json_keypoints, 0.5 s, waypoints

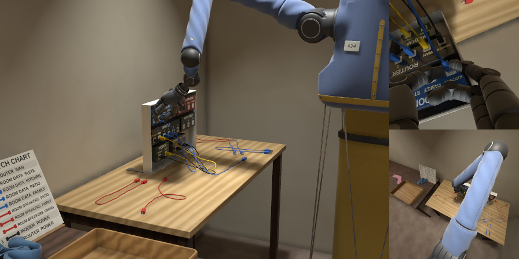R 399 -874 1096, 17 -66 -74, 93 -13 33, 0, tips 0 -29 165, 15 -2 170, -15 -25 119. Base. Camera 2126 532 1573, -80 -55 -23, -57 82 0
{"arm": {"points": [378.8, -795.4, 1184.4, 389.6, -872.8, 1092.8, 408.3, -875.5, 1099.4], "thumb": [0.0, -28.6, 165.2], "index": [15.2, -1.6, 169.5], "middle": [-15.2, -25.4, 118.8]}, "base": [0.0, 0.0, 0.000]}

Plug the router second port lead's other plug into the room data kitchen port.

{"arm": {"points": [378.7, -789.9, 1179.1, 389.1, -873.5, 1093.1, 408.1, -875.9, 1100.1], "thumb": [0.0, -18.3, 161.2], "index": [15.2, -20.0, 157.4], "middle": [-15.2, -25.4, 118.6]}}
